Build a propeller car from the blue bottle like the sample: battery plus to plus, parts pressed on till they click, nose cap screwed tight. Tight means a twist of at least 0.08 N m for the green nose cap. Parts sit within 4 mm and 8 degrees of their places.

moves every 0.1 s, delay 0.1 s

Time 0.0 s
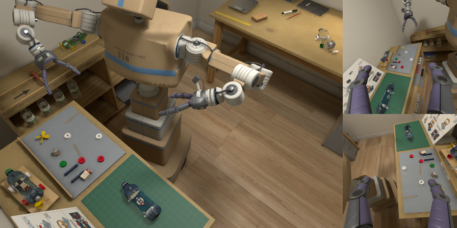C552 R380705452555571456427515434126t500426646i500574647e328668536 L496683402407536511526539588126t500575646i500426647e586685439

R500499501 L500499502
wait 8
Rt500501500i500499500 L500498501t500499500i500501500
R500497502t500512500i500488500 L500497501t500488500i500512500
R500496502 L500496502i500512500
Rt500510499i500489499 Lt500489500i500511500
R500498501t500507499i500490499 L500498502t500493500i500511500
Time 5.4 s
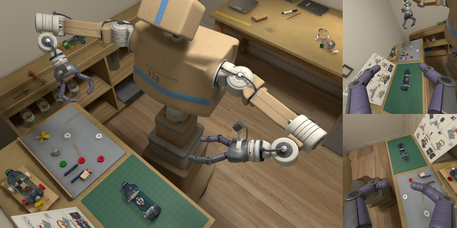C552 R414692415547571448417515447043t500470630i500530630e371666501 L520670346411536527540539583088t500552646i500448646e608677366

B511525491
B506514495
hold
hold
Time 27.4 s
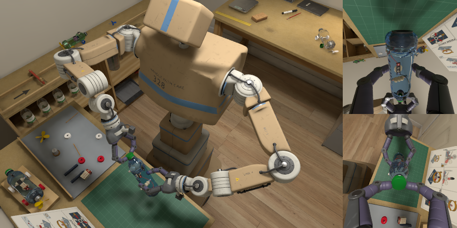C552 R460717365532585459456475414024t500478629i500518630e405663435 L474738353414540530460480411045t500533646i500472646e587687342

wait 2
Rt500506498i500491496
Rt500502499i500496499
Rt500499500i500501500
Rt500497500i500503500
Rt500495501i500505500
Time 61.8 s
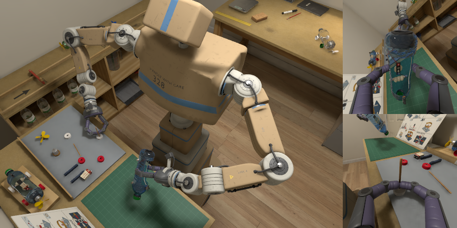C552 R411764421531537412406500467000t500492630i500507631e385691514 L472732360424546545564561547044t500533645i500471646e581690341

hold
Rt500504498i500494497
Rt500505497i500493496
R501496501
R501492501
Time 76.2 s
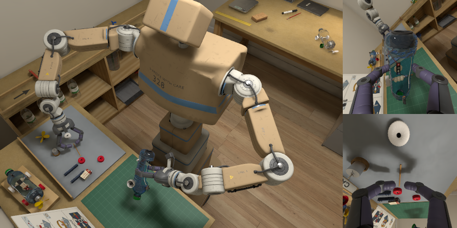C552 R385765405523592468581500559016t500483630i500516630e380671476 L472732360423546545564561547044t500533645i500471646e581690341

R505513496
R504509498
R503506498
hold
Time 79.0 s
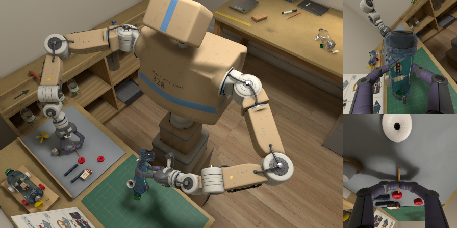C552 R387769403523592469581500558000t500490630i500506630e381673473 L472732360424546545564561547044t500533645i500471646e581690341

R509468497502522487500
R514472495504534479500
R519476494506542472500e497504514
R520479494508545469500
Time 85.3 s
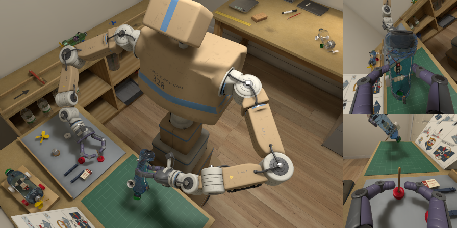C552 R417759390561538431425500434017t500483630i500516631e384701489 L472732360423546545564561547044t500533645i500471646e581690341

R503473500499500500500e495486503
R504473499
R504476498498500499500
R503483498
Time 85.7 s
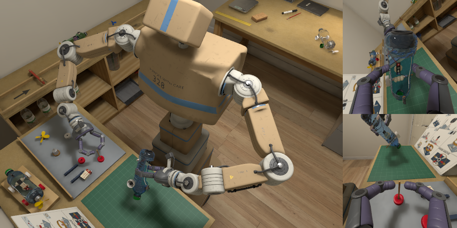C552 R418750390561538430425500434017t500483630i500516631e382697491 L472732360423546545564561547044t500533645i500471646e581690341

hold
hold
hold
hold
hold
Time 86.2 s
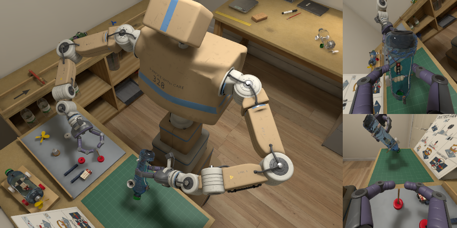C552 R418746389561536430425500434017t500483630i500516631e382696492 L472732360424546545564561547044t500533645i500471646e581690341

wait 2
Rt500506500i500495500
hold
Rt500505500i500495500
Rt500503500i500495500
Rt500503500i500495500
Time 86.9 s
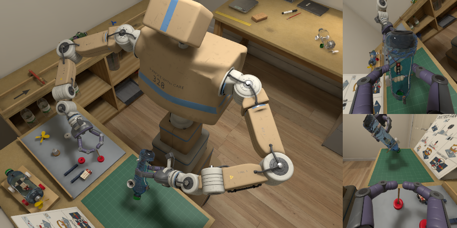C552 R418746389561536430425500434007t500488630i500512631e382696492 L472732360423546545564561547044t500533645i500471646e581690341

Rt500503500i500495500
Rt500504500i500495500
Rt500504500
R501499501t500501499i500497498
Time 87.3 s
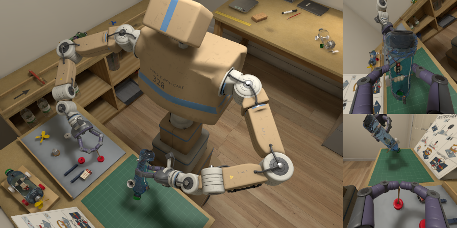C552 R418746389561536430425500434000t500491630i500507631e382696492 L472732360423546545564561547044t500533645i500471646e581690341

R501502502500499500500t500503497i500493495
R501504502t500502498i500495497
R501504501t500502499
R501503500
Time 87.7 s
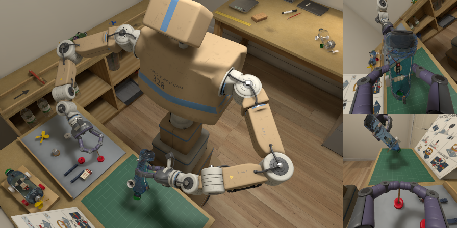C552 R418747389562536430425500433000t500493629i500505630e382696491 L472732360423546545564561547044t500533645i500471646e581690341

R502503500
Rt500503499i500495498
hold
hold
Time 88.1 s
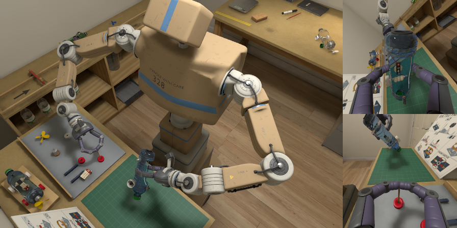C552 R419748389562536430425499433000t500493629i500504630e382697491 L472732360423546545564561547044t500533645i500471646e581690341

R501504502501500499500
R501506502
R501509503
R500512503502500500500
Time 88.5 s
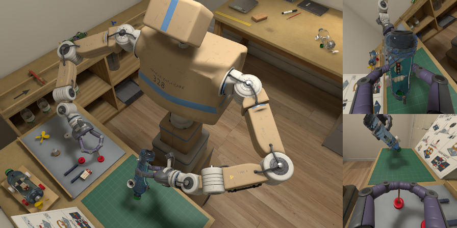C552 R419748389563535430426500433000t500494630i500504630e382697491 L472732360423546545564561547044t500533645i500471646e581690341

R500513504
R500514504503501500500
R500512504
R500509503
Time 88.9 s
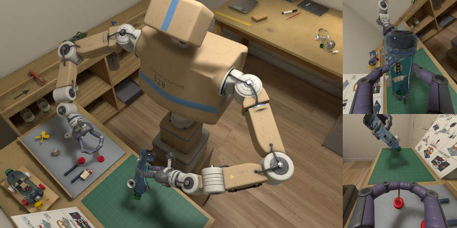C552 R419749389562535430425500433000t500493629i500505630e382697490 L472732360423546545564561547044t500533645i500471646e581690341

R501506503501500500500
R501504502
R501503502
hold
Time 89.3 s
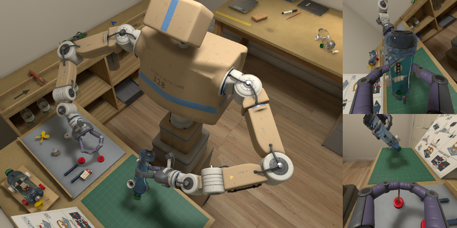C552 R418749389562536431426500433000t500493629i500505630e382697490 L472732360424546545564561547044t500533645i500471646e581690341

hold
R501501502t500501499i500498499
R501500502500500500500t500500499i500499500
R501498501t500498500i500502500
Rt500496500i500505500
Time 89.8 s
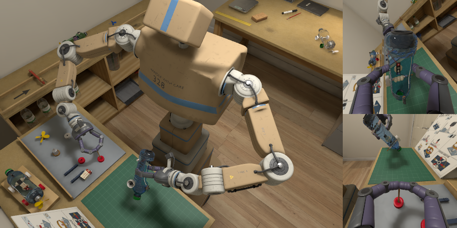C552 R419749389562536431426500433000t500493629i500504630e382697491 L472732360423546545564561547044t500533645i500471646e581690341

R501503501t500490500i500512500
R501510502t500492501
R500519503500500501500i500507501
R500525503
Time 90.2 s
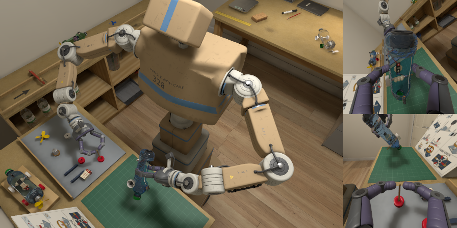C552 R419751389562536431426500433014t500484630i500514630e382698490 L472732360423546545564561547044t500533645i500471646e581690341

R500526503501500501500
R500523502
R500517502
R500512501
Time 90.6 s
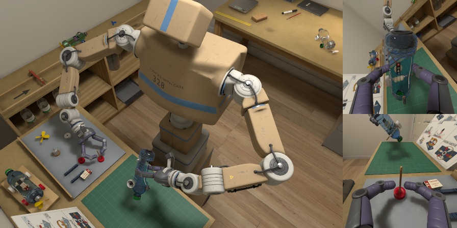C552 R418761390562537431426500433016t500483630i500516631e384702488 L472732360423546545564561547044t500533645i500471646e581690341

R501505501
hold
hold
hold
hold
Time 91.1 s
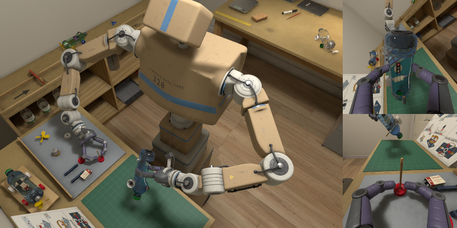C552 R418764390562537431426500433016t500483630i500516631e385704487 L472732360423546545564561547044t500533645i500471646e581690341

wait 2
Rt500506500i500495500
hold
Rt500505500i500495500
Rt500504500i500495500
Ri500495500
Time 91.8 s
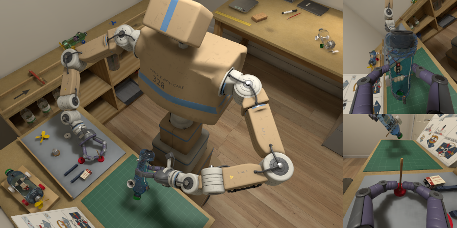C552 R418764390562537431426500433007t500488630i500512631e385704487 L472732360423546545564561547044t500533645i500471646e581690341

Rt500504500i500495500
Rt500504500i500495500
Rt500500499i500498499
Rt500500498i500498498
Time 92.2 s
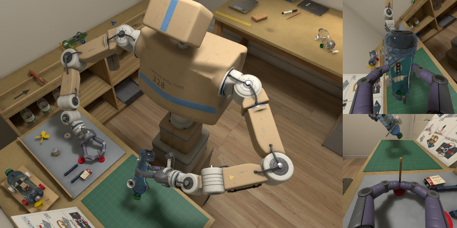C552 R418764390562537431426500433000t500492631i500507631e385704487 L472732360423546545564561547044t500533645i500471646e581690341

Rt500502498i500496498
hold
hold
Rt500504498i500494497
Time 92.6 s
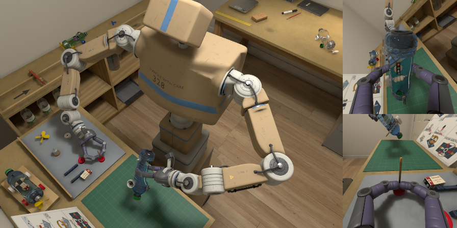C552 R418764390562537431426500433000t500492630i500507631e385704487 L472732360423546545564561547044t500533645i500471646e581690341

Rt500505497i500493495
R501496500
R501492500i500492495
R501488501
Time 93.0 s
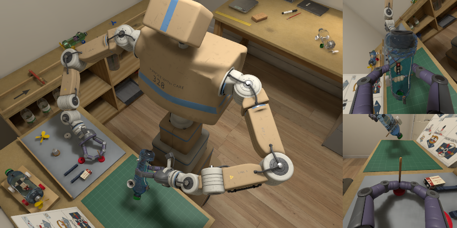C552 R418764390562537431426500433000t500492631i500507631e385704487 L472732360423546545564561547044t500533645i500471646e581690341

R501486501
R501487501
R500490501
hold
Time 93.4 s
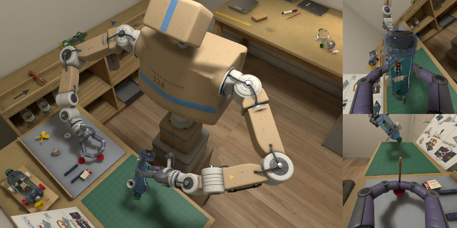C552 R418759390562537431426500433000t500492631i500506631e384702489 L472732360423546545564561547044t500533645i500471646e581690341

hold
hold
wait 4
R501487500
R502475500499500501500e495487503
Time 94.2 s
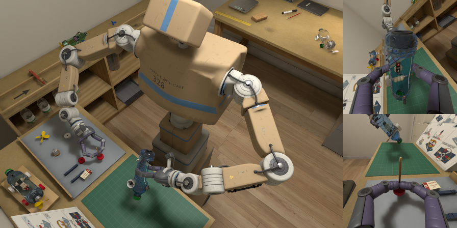C552 R418758390562537431426500433000t500492631i500506631e384701489 L472732360424546545564561547044t500533645i500471646e581690341

R506465496493498506500e495484504
R511460492485495511500e496487502
R517461486476492518500e498493498
R522464481468491524500e499497492
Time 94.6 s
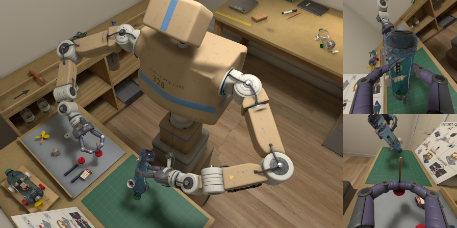C552 R420746388561535429428488432000t500492631i500506631e382696491 L472732360423546545564561547044t500533645i500471646e581690341

R527464477463490529500
R528463476461491532500
R529462474459493535500
R528464475460495535500
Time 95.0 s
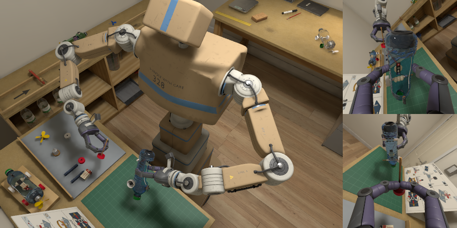C552 R430732379559524423453432443000t500492631i500506631e382695487 L472732360423546545564561547044t500533645i500471646e581690341

R528467475461497535500
R529468475461498537500e506505472
R529470475461500538500e508505468
R528472476463502538500e510506468
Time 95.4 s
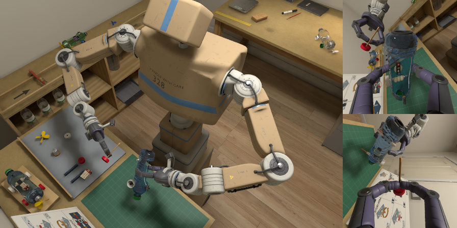C552 R442716366555507417507400496000t500492631i500506631e383698478 L472732360423546545564561547044t500533645i500471646e581690341

R527474477465504536500e512507468
R526478479469505532500e513506469
R524487484478504524500e514509474
R522497489486503516500e513510479
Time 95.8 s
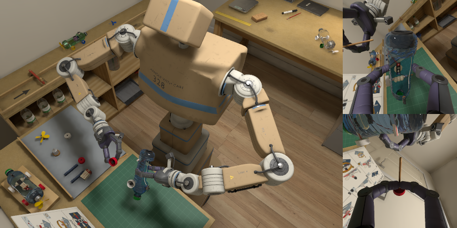C552 R452707356550494414553423536000t500492631i500506631e387699466 L472732360423546545564561547044t500533645i500471646e581690341

R519503494493502508500e512510485
R514506498e509508490
R507503500
R503502501
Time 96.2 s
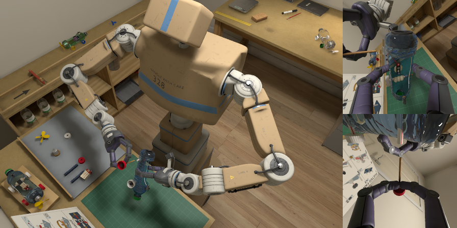C552 R459708353549492413561432541000t500492631i500506631e392703459 L472732360423546545564561547044t500533645i500471646e581690341

hold
hold
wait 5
R499498502
hold
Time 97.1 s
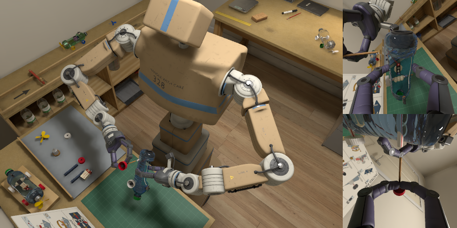C552 R459708353549492413561432541000t500492631i500506631e392704459 L472732360423546545564561547044t500533645i500471646e581690341

hold
R500499502
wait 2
R501501503
R502503504499501499500
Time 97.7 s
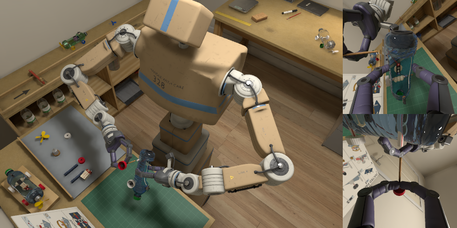C552 R459708354549492413561432541000t500492631i500506631e392704459 L472732360423546545564561547044t500533645i500471646e581690341

R502505505
R502504506500501499500
R501503505
hold
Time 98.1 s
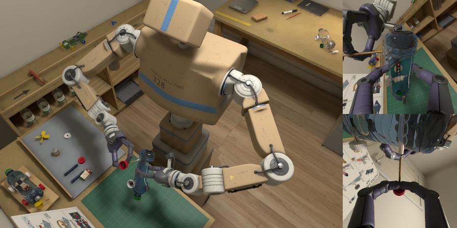C552 R460711355548491412561431540000t500492631i500506631e392706460 L472732360423546545564561547044t500533645i500471646e581690341

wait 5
R501499502
R502500502
R503501503
R503501504499500500500
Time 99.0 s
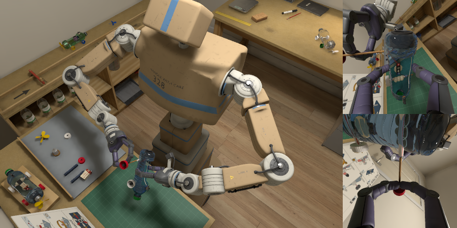C552 R460711355548491412561431540000t500492631i500506631e393706460 L472732360423546545564561547044t500533645i500471646e581690341

R503503505
R503505506
R504507508
R505507509
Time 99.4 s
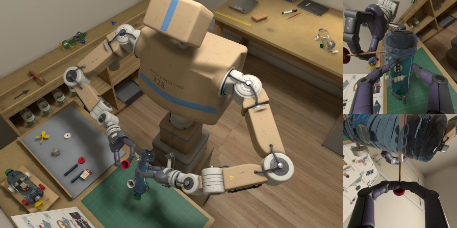C552 R461713357548491413561432540000t500492631i500506631e393708461 L472732360423546545564561547044t500533645i500471646e581690341

R505507509
R505508509
R505507508
R504505507
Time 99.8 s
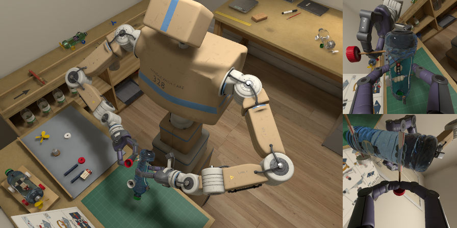C552 R463716360548491413561432540000t500492631i500506631e394711463 L472732360423546545564561547044t500533645i500471646e581690341

R503502504
R501500502
hold
hold
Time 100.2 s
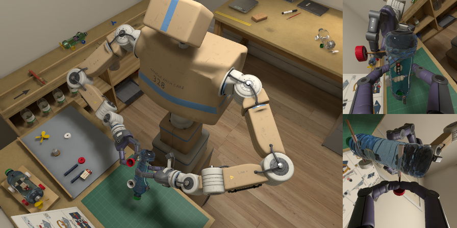C552 R464718361548491413561432540000t500492631i500506631e395712463 L472732360423546545564561547044t500533645i500471646e581690341

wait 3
Rt500503498i500496498
Rt500500499i500499500
Rt500498500i500502500
Rt500495500i500505500
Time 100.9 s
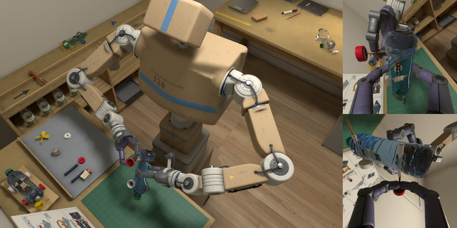C552 R464718361548491413561432540000t500492630i500506631e395712463 L472732360423546545564561547044t500533645i500471646e581690341

Rt500493500i500509499
hold
hold
Ri500502500
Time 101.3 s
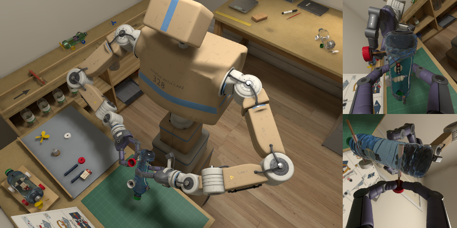C552 R464718361548491413561432540009t500486630i500512631e395712463 L472732360423546545564561547044t500533645i500471646e581690341

hold
hold
hold
R497499507t500488501i500512500
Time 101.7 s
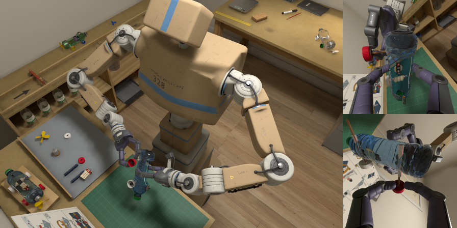C552 R464718361548491413561432540014t500484630i500515630e395712463 L472732360423546545564561547044t500533645i500471646e581690341

R493500514t500485501i500515500
R486502524500501502500e488494520
R481503530500501506500e484489526 L501499502499500501500
R473506532499504517500e480482532 L505500501496500504500
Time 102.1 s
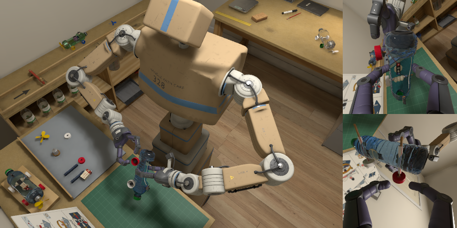C552 R462719366547491412562432540040t500471631i500527631e392711468 L472732360423546545564561547044t500533645i500471646e581690341

R467509530498506530500e480476534 L511502499491500507500
R462511529498507541500t500500499e481470535 L521506496483499513500
R460512528499506547500e484468535 L531510494476499518500
R460513527500504550500e487468533 L538512493470498521500
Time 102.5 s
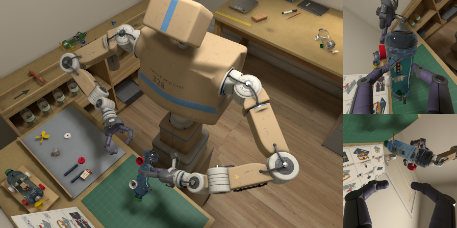C552 R449723378541507409585460535044t500469631i500530630e384702482 L476733359419543539557572539044t500533645i500471646e588691343

R461512526502501549500e491469530 L538512493468497521500
R462512524504498547500e494471526 L531510495472497517500
R461512524506496546500 L524508495478497512500
R461514524508494545500 L513504497487498506500
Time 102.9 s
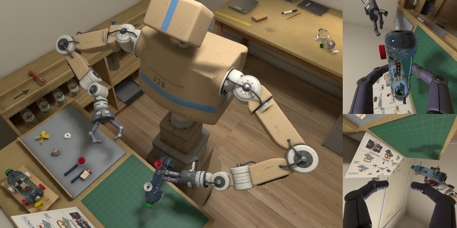C552 R432729389524533409592523533044t500469630i500530630e381690496 L490738355407531520533594505044t500533645i500471646e607693352

R461514524510492545500 L505501500
R462516524512489544500 L501499501499500501500
R463518523514487541500
R465519522515486538500
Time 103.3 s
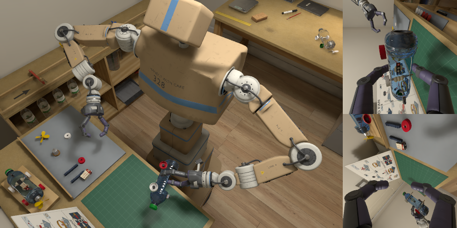C552 R416736399506555417558566548044t500469630i500530630e380682504 L494739354405527515527596495044t500533645i500471646e610694355

R465520522517485537500
R464522522519483537500e497489487
R463522522521481536500
R463522522523480533500
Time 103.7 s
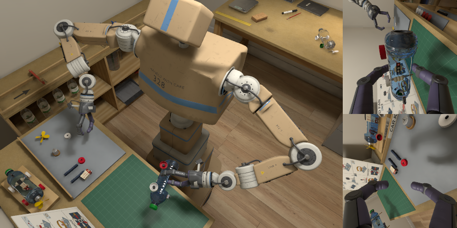C552 R403744408491570429513571569044t500469630i500530630e380678504 L494739354405527516527596495044t500533645i500471646e610694355

R465522522524479531500
R465522522525478528500
R466521521526478526500
R470518518524481521500
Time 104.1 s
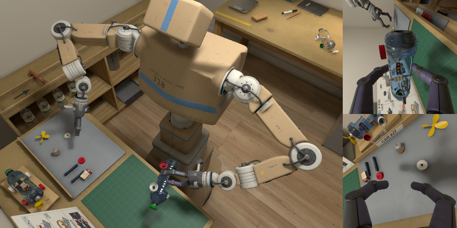C552 R386755419473583451459536584044t500469630i500530630e379676498 L494739354405527516527596495044t500533645i500471646e610694355

R478514514519485516500
R488507509511491509500
R496502504
R500499501
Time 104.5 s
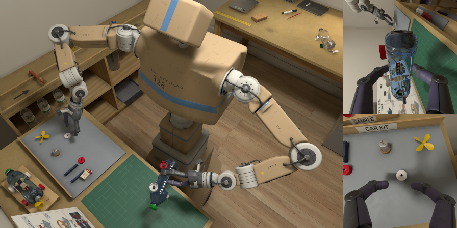C552 R376761425462587467436501577044t500469630i500530630e379676492 L494739354405527516527596495044t500533645i500471646e610694355

hold
L500499501
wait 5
R501499500 L500499501
hold
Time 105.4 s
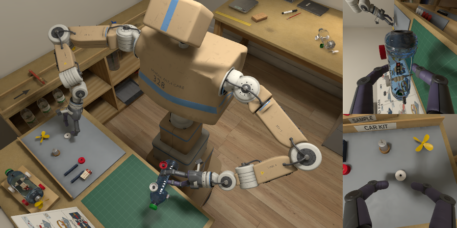C552 R375761425462587467436501577044t500469630i500530630e379676491 L494739354405527516527596495044t500533645i500471646e610694355

hold
L500498501
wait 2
R498503499
R495508497
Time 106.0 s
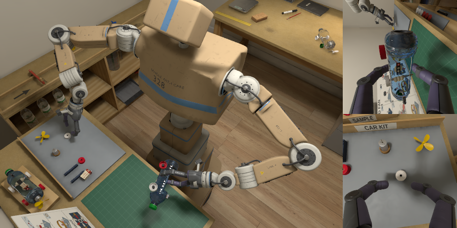C552 R376761425462587467436501577044t500469630i500530630e379676491 L493739354405527516527596495044t500533645i500471646e610694354

R493513496501500501500
R492515495
R493514496e500504493
R494511496
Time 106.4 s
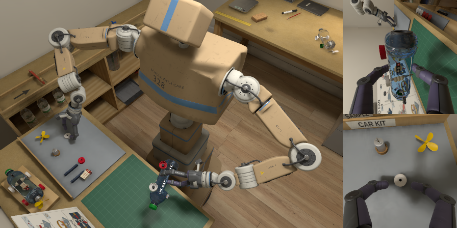C552 R372767423461587468436499577044t500469630i500530630e379679489 L493739354405527516527596495044t500533645i500471646e610694354

R496508497
R497506498
hold
hold
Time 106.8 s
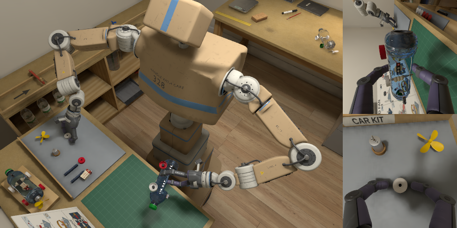C552 R370771421461587468436500577044t500469630i500530630e379680487 L493739354405527516527596495044t500533645i500471646e610694354

hold
hold
R501499501
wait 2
Rt500507500i500495500
hold
Ri500495500
